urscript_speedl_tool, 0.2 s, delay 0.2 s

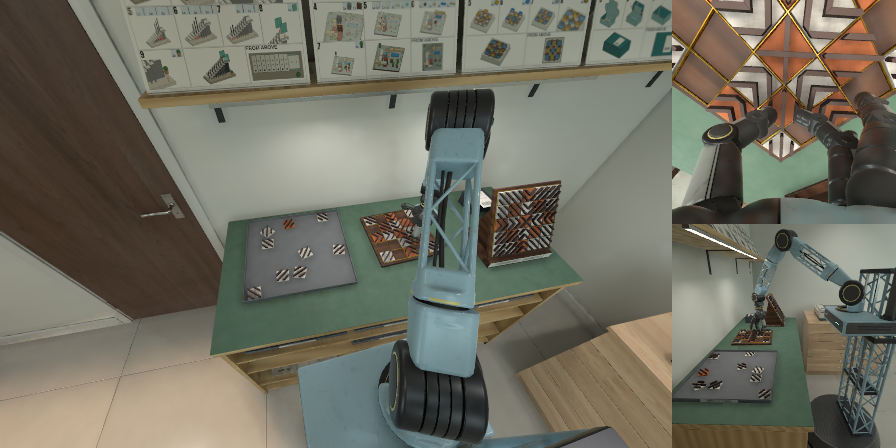R 374 866 741, 1 100 -1, 51 1 86, 22, tips 0 -21 176, 30 99 174, 0 24 178, -30 101 174. Base. Head -14 47. Camera 920, 0 73 68, 100 0 0

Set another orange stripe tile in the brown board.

speedl(in_tool([-0.001, 0.001, -0.010, 0.00, 0.00, 0.00]), a=5)
rq_move(202)
set_thumb([0.000, -0.009, -0.001])
set_index([0.000, 0.020, -0.015])
set_middle([0.000, 0.000, 0.000])
set_ring([0.000, 0.006, -0.009])
set_base([0.000, 0.000, 0.00])
set_head([0.00, 0.00])
